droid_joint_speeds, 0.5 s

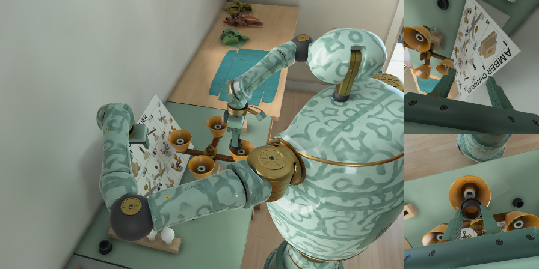R joints 101 8 -101 103 122 -95 86, 380 28 222, 0 0 -100, -59 81 0, 36. L joints 102 79 -88 107 125 -83 9, 481 365 325, 35 -33 -88, 68 73 -1, 62. Torso joints 358. Base. Camera -279 684 1047, 60 -46 -66, -63 -78 -3

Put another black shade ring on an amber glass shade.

[-0.02, 0.02, -0.02, 0.06, -0.05, 0.02, 0.03, 0.76, 0.00, 0.00, 0.00, 0.00, 0.00, 0.00, 0.00, 0.43, 0.000, 0.000, 0.000, 0.000]
